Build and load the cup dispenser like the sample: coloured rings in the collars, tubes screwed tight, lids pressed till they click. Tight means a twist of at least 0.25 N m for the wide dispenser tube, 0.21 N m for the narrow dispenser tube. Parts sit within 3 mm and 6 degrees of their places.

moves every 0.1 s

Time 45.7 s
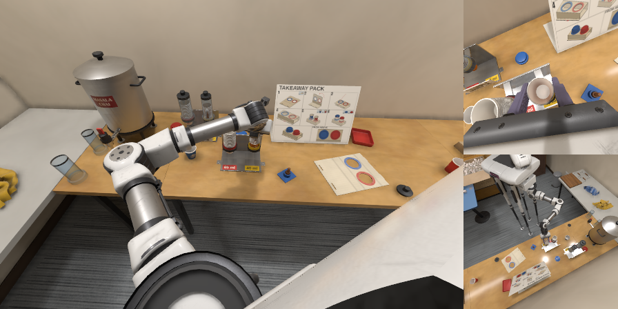C548 R529628397514579560597500477045e441587318

R499514500
R499510500
R500509500
R500505500
hold
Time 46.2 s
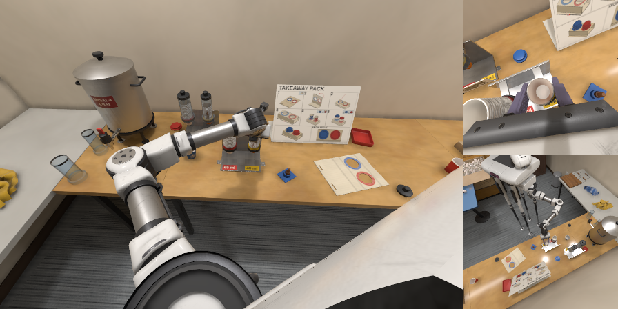C548 R529632397514579560597500477044e441590318

hold
R500501500499500500516
hold
hold
hold
hold
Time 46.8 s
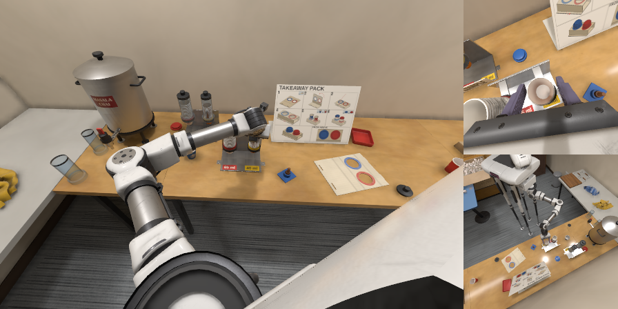C548 R529632397514579559597499477060e441590318

hold
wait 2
R500491500
R500481500
R500470500
R497462499500498500500e500477502
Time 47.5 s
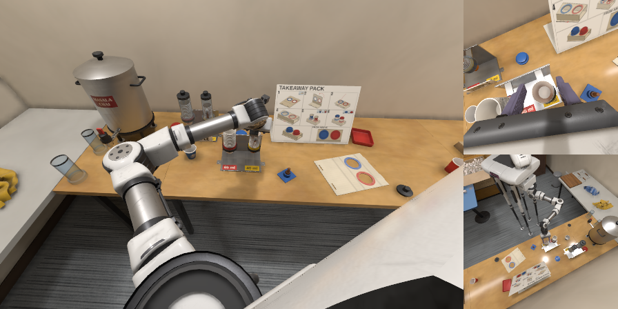C548 R529623397514579560597499477060e441586318

R485459494498492495500e489480493
R471462488496484489500
R458473481495476483500
R450486477493470479500
R448495475493468478500
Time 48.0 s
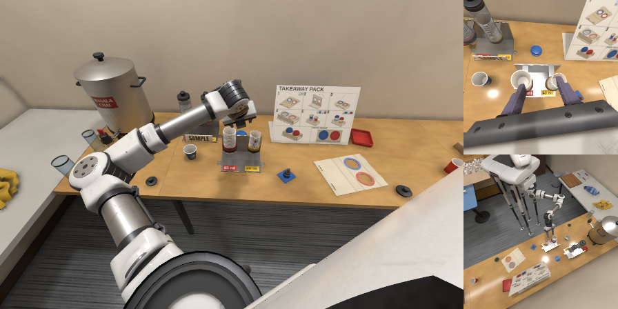C548 R509609388513581558594472518060e430584308

R450501474493468478500
R453512475493468478500
R457522477493470480500
R466527481495475483500
R476527485496481487500
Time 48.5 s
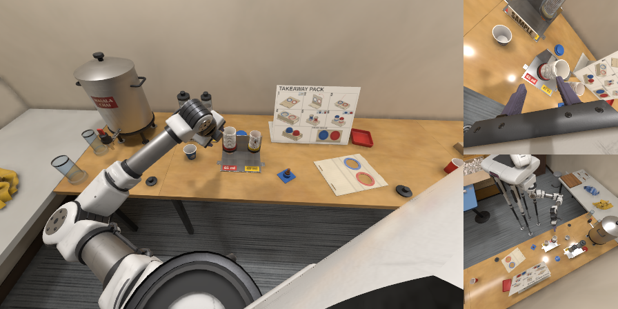C548 R487618376513582556557448563060e418601287

R484522490497487492500
R489515494498492495500
R495508497499496498500
hold
R500500500
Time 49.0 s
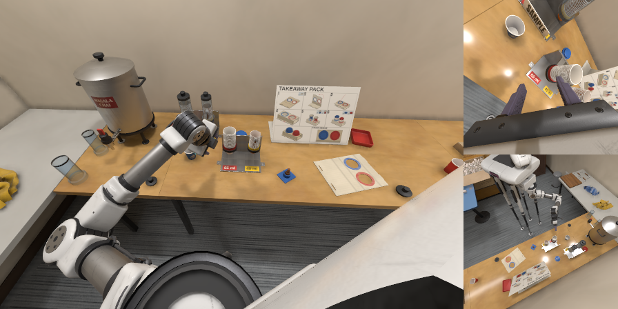C548 R483624373513582555546446570060e417608280

hold
hold
B505504500
B513510500
B523517501
B531524501
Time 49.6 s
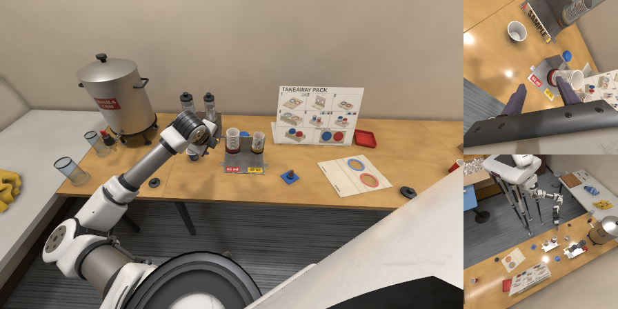C548 R483623374512582555547446570060e416608281

B538530501
B544535501
B549538501
B551539501
B551539501
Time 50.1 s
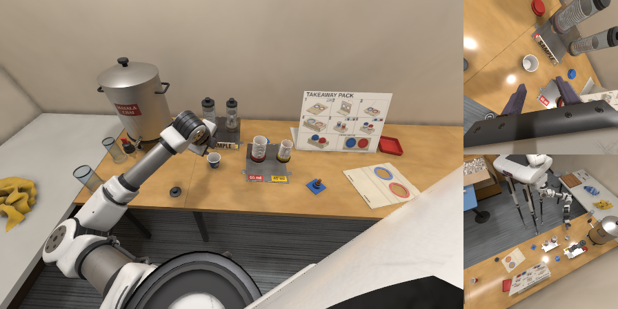C548 R483623373512583555547446570060e417608280

B550539501
B548537501
B543534502
B537529501
B530523501
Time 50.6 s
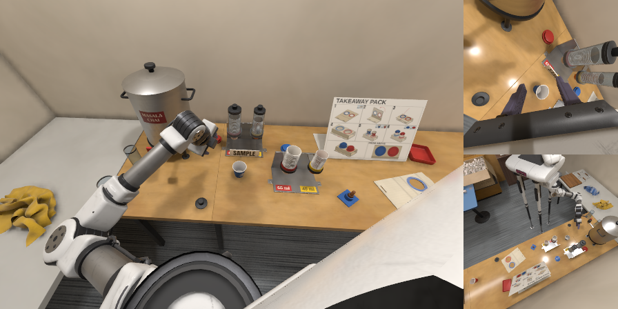C548 R483624373513583555546446570060e417608280

B521516500
B512509500
hold
hold
hold
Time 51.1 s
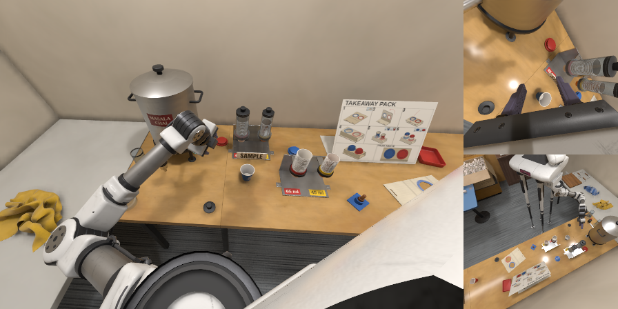C548 R483623374513582555547446570060e416608280

hold
hold
hold
hold
R491496497498496499523
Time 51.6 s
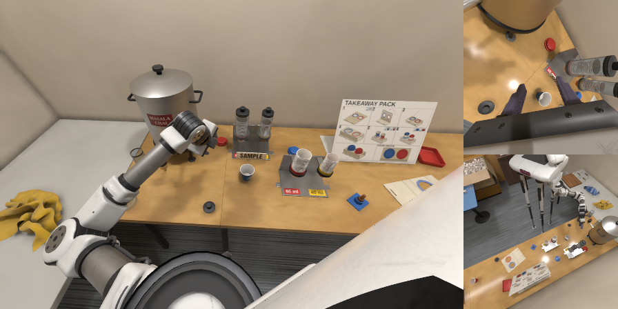C548 R483623373512583555546446571060e417608280

R481492493496490497500
R468487489493484496500
R458484485491478495500
R447483482489472493500
R440485479488468492500
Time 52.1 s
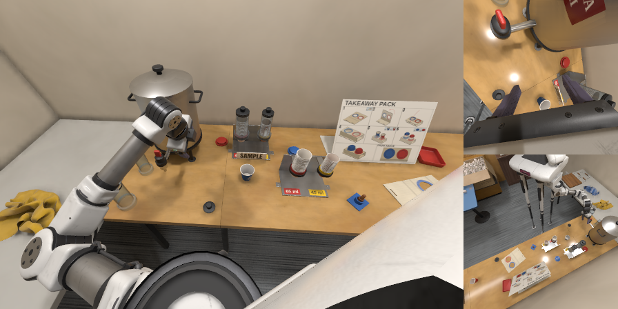C548 R461616366502590544509456589083e413604275

R437490477487466492500e485472475
R436495476487465492500e483459470
R435499477488465492500e486462469
R436505477488466492500e491471473
R438512477489467493500e495485478
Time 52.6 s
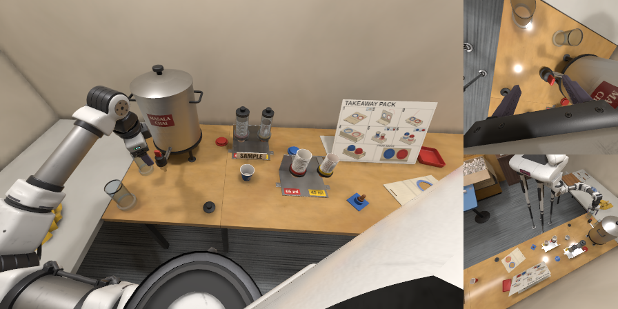C548 R426615354495598521446480582083e406588260

R440519477490468494500e496487478
R444528478491470495500e497490480
R448533479491473496500
R457533482493478496500
R465529485495482497500
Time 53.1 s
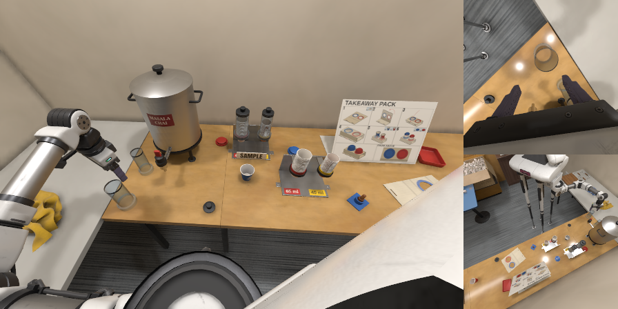C548 R399631343499600503412498547083e405586251

R475521490496487499500
R484513493497492499500
R493506497
R498502499500499500500
hold
hold
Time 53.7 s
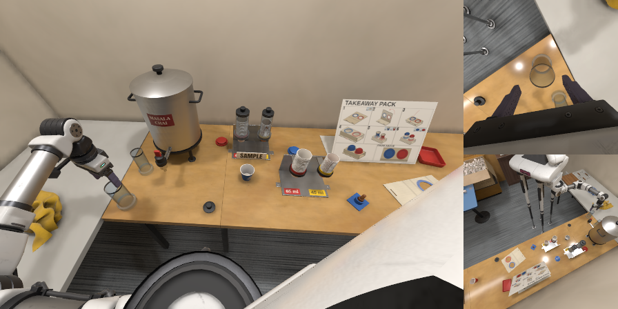C548 R393636340500600500407500538083e405588251

hold
R498507500
R497515500e500509501
R497522500e501515499
R499526500
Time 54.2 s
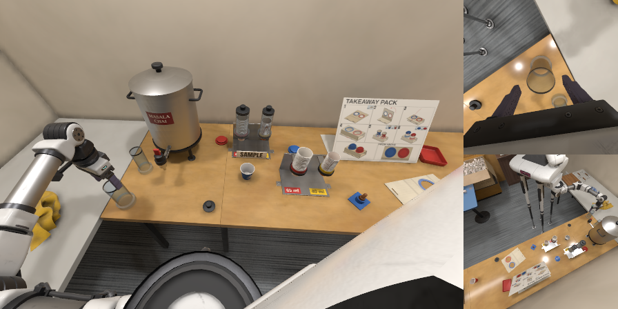C548 R392641340500600500407500538083e405590250

R500527500500500501500
R500526500
R500521500
R500515500
R500508500
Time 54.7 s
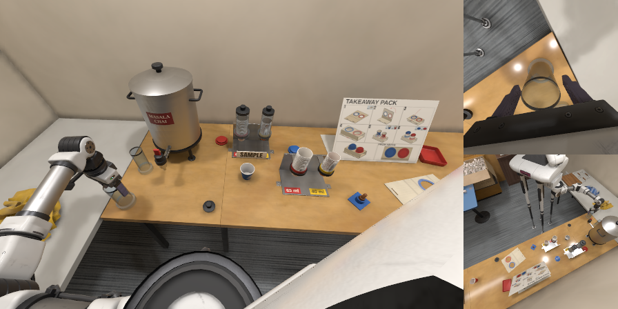C548 R392652340500600500407500538083e406596250

R500503500
hold
hold
R500499500500500500470
hold
R500500500
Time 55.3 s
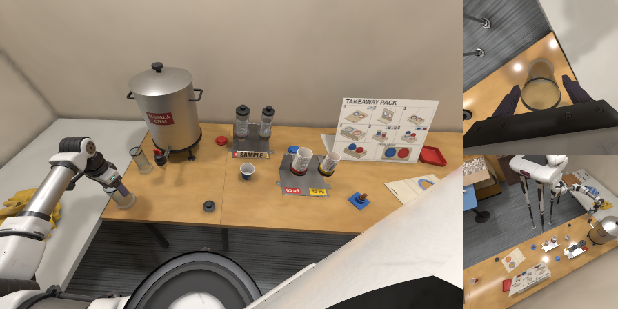C548 R392652340499600500407500538083e406596250

hold
hold
hold
hold
hold
R500491500
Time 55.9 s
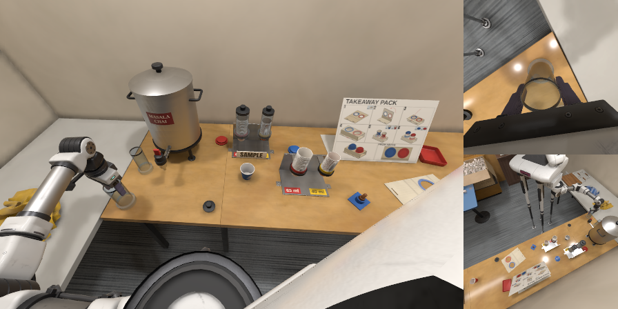C548 R392652340500600500407500538060e406596250

R501481500500501500500
R509470501500502500500
R520463501500503500500
R531457502500505500500
R538455503500507499500
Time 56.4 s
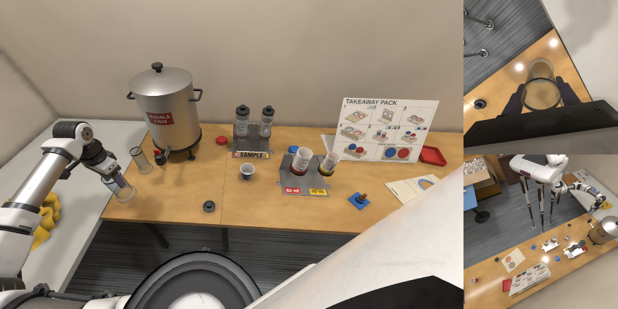C548 R400636341499600500409499542060e405588250

R542453503499508499500e498464506
R543453503499508500500e500447507
R543453503500508500500e503441506
R543453503500507499500e507445509
R543452504500507499500e510446509
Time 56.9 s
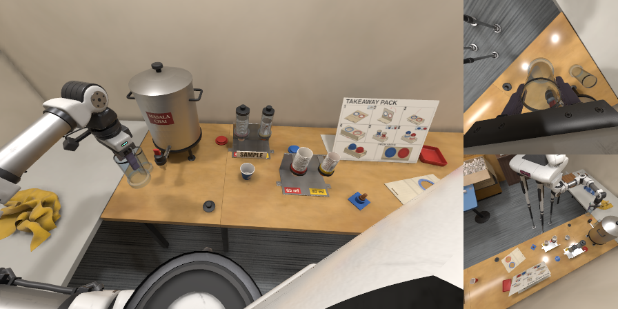C548 R423610342499600500416499555060e406563253

R543454504500508499500e511458511
R545455506500509499500
R548459507500510499500
R552465510500511500500
R555471513500512500500
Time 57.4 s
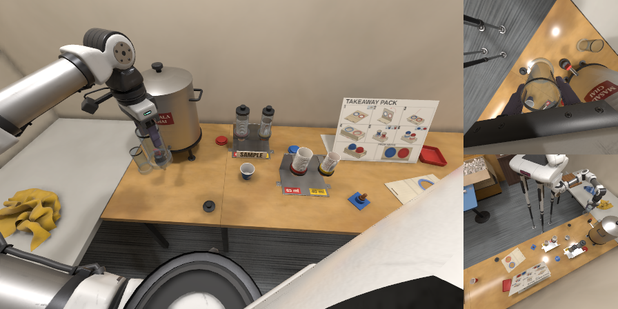C548 R448588345500600500427500569060e412546263

R557477515500513500500
R558483516500514500500e519489541
R560488515500515500500e520493542
R561493512500516499500
R563497508500516499500
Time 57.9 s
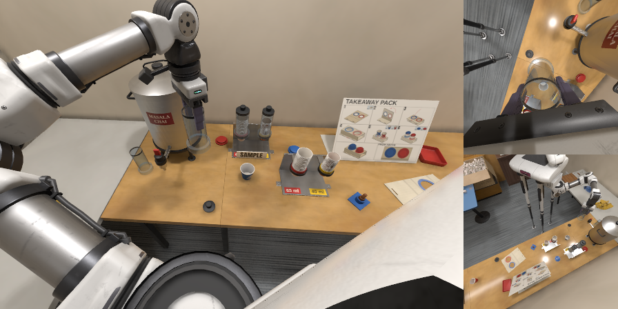C548 R480579353500600500449500586060e423539285

R563499504500515500500e526500540
R563502501500515500500e527505540
R563506499500515499500e530503538
R563508500500515499500e534500535
R562509501500514500500e538500535
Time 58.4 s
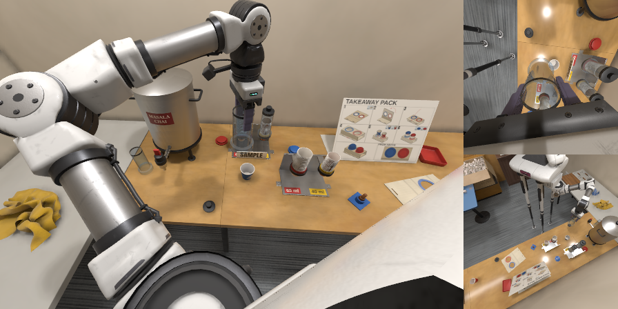C548 R515581353500600500475500597060e439539305

R562510504500513500500e542502534
R562511506501512499500e545503532
R561513508501511499500e548505530
R561513510500511500500e551507527
R561513511500511500500e554509524
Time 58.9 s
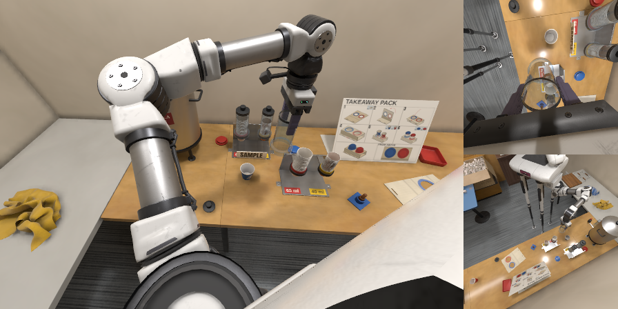C548 R548588356499600499497501600060e465541323

R559513511501511499500
R551511510501509499500
R542509509501507499500
R530507506500505500500
R519504504500503500500
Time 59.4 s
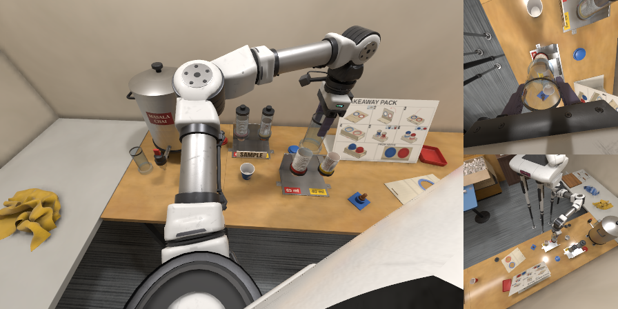C548 R574593360500600500513501599060e489545330

R509502503
R502500501
hold
hold
R500500500500501500500
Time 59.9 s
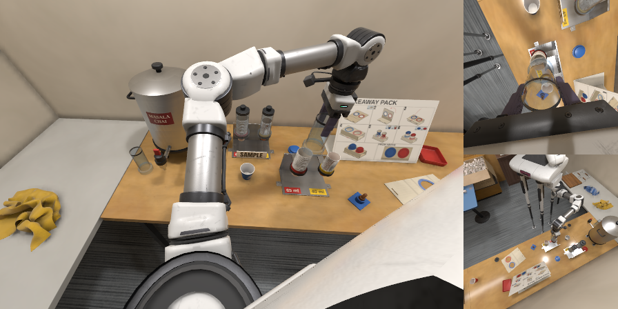C548 R576594361500600500514500599060e491546330

hold
hold
hold
R499501498501500503500
R498504497502500506500
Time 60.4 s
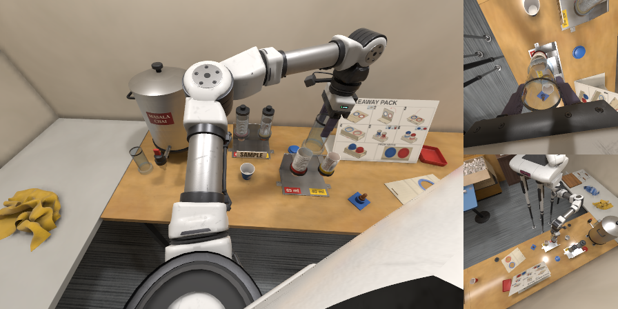C548 R576594360497600501515500599060e492546330

R498508497502500509500
R498511499502500510500
R499513500501500508500
R500514500501500506500
R500512500
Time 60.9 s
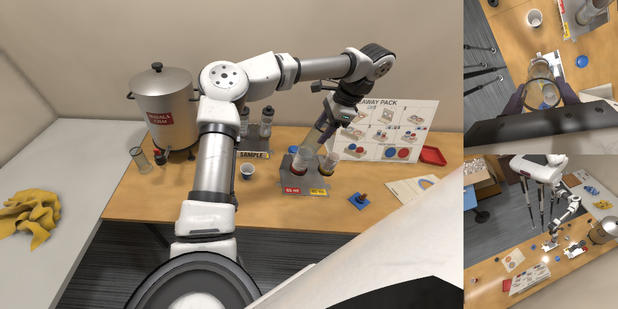C548 R575601360483598503515499599060e498546330

R500509500
R498505500
R496503500
R496501500
R497502501
